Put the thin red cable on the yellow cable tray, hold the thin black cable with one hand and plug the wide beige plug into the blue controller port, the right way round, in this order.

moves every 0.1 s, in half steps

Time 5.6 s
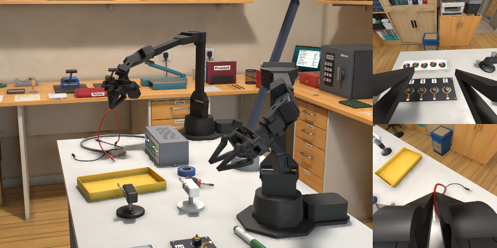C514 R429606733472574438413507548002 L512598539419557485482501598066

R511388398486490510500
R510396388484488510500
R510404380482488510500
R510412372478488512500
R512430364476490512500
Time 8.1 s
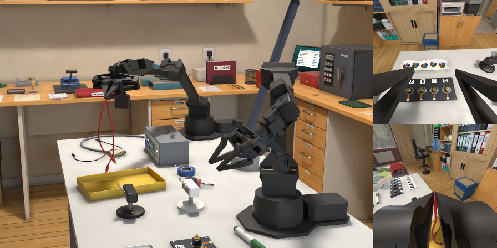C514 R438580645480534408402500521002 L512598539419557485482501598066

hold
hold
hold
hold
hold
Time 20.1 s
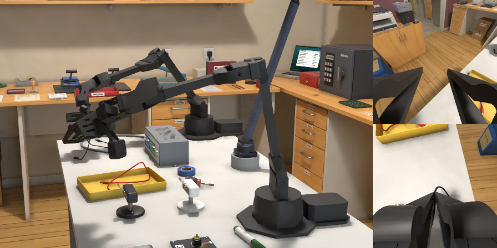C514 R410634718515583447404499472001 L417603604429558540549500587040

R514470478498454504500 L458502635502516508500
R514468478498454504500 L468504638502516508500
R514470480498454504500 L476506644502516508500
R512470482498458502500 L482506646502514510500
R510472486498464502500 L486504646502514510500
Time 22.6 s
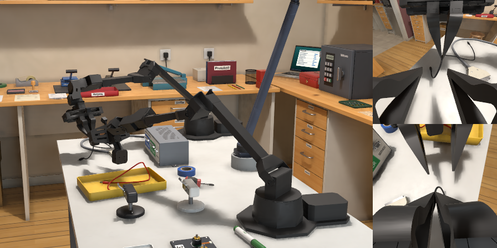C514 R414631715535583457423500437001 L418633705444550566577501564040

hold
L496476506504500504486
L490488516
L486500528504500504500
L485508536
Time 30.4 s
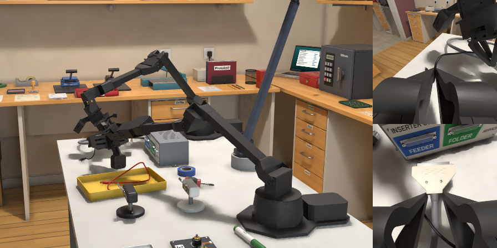C514 R434642742551586503509498400023 L416640711445550567577500563001

R524464508498458506500
R526466508496468506500
R530466508496480508500
R530468506494490508500
R528472506
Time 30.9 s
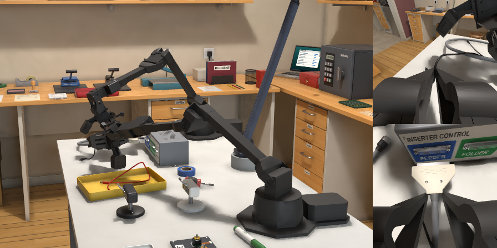C514 R441641744550586512526498403023 L416640711445550567577500563001

R520474502
hold
hold
hold
hold
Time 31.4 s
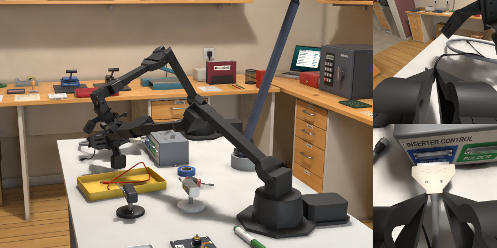C514 R443642745550586512526498403023 L416640711445550567577500563001

hold
R504472496492496506500
R512474496492494508500
R516474496
R516472496492496508500
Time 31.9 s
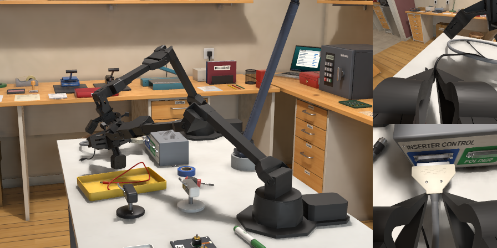C514 R445642745549586512528498404023 L416640711445550567577500563001

R512472496
R508474498
R506474498
hold
R502474496
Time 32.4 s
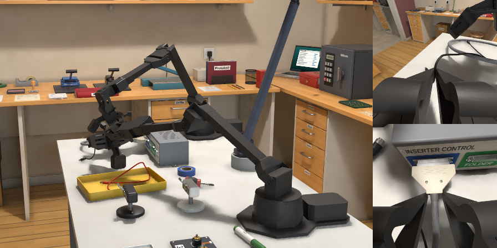C514 R447642745548587511528497404023 L416640711445550567577500563001

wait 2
R516476490496496502500
R530478484496492498500
R550478473496486496500
R567478461496480494500
R579480453494476492500
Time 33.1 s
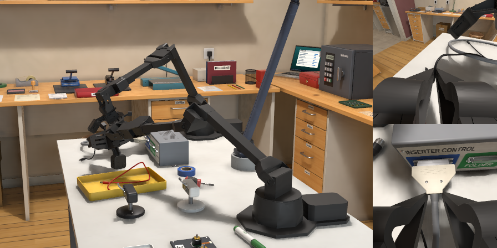C514 R447642745548587511529496404023 L416640711445550567577500563001

R587480449496474490500
R587480449496476490500
hold
R575480463500484492500
R562482477502492492500
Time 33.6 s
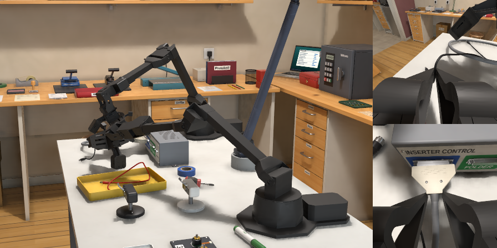C514 R447642745548587512531496405023 L416640711445550567577500563001

R550484493504500494500
R540484503508506494500
R536486505
R538486501
R548484487502490492500
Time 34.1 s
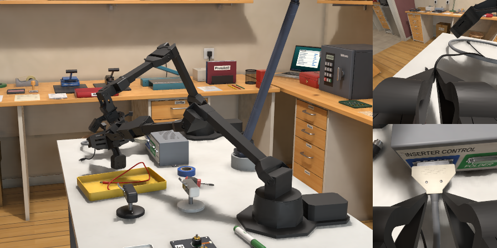C514 R448642746548587510526497404023 L416640711445550567577500563001

R562482473500482490500
R575482459498474490500
R587480447494468488500
R591480445494466488500
R587480447
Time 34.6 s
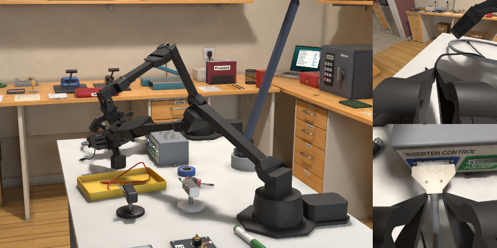C514 R448642745548587511530496405023 L416640711445550567577500563001

R573482459500482490500
R562484473502490490500
R552486483504496492500
R544486491506500492500
R544486493506502492500
hold
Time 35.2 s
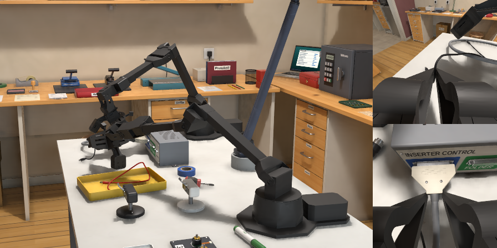C514 R448642745548587511529496404023 L416640711445550567577500563001

R542484485502496494500
R542482479500490496500
R542482477
hold
hold
R520482486498494500500
R500482494496500502500
R488484500496502504500
R480486502496504506500
R478486504
hold
R488484500
R496482498496502504500
R498480496
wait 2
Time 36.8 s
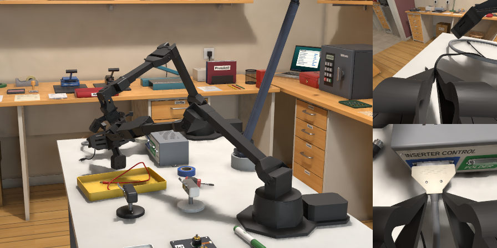C514 R448642746548587511528496404023 L416640711445550567577500563001

R498480496496500504523
hold
hold
hold
hold
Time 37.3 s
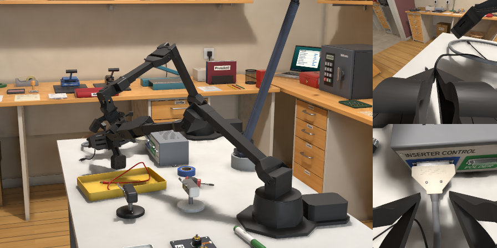C514 R448642746548587510527496404046 L416640711445550567577500563001

hold
hold
hold
R496466498
R492440500494502506500
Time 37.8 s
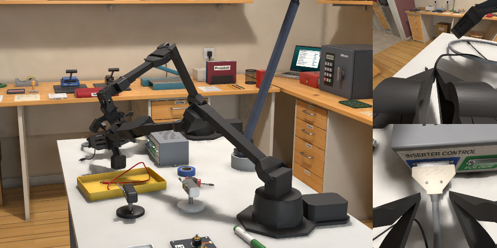C514 R448642746548587511528496404046 L416640711445550567577500563001

R486410504
R476388508
R468380516 L494474502502502502500
R464384523494500508500 L496484502496502498500
R466394526 L494492500492500496500
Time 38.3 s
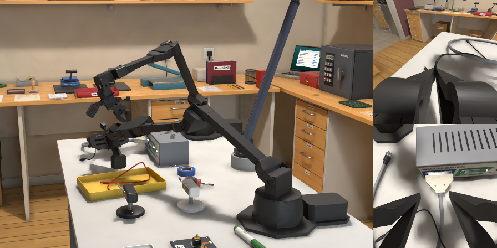C514 R445626749548587510527496404046 L416641711447552567578499562001

R470408522494498508500 L494498496490498494500
R478426516 L494494496490500496500
R484444508 L496486498
hold
hold
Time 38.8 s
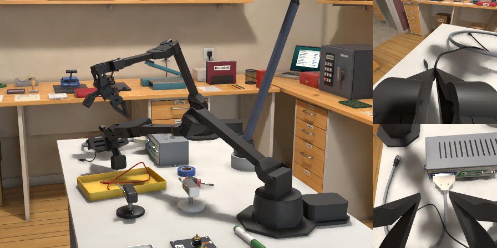C514 R442619752548587510528496404046 L416644711449559563578500562001

hold
hold
hold
hold
hold
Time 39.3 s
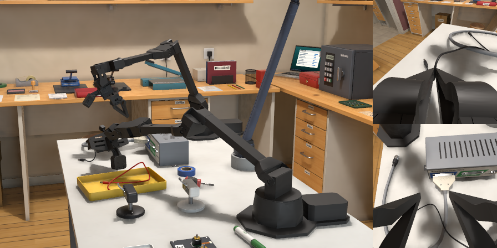C514 R442618752548587510528496404046 L416644710449559563578500562001

L494472502504498504529
hold
hold
hold
hold
